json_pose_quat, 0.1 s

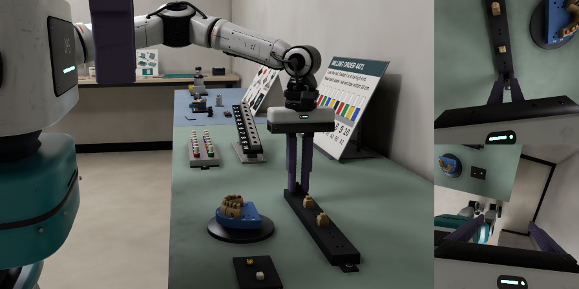R 231 -286 323, 0 0 -100, 0 -100 0, 128. L 563 179 37, 0 0 -100, -100 8 0, 16. Base. Camera 246 -646 336, 17 96 -23, 98 -18 -2
{"right": {"position": [0.231, -0.286, 0.323], "rotation": [0.001, -1.000, 0.001, 0.000], "gripper": 0.128}, "left": {"position": [0.563, 0.179, 0.037], "rotation": [0.001, -0.677, 0.736, 0.002], "gripper": 0.016}, "base": [0.000, 0.000, 0.000]}

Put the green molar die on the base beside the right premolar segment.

{"left": {"position": [0.563, 0.179, 0.054], "gripper": 0.008}}
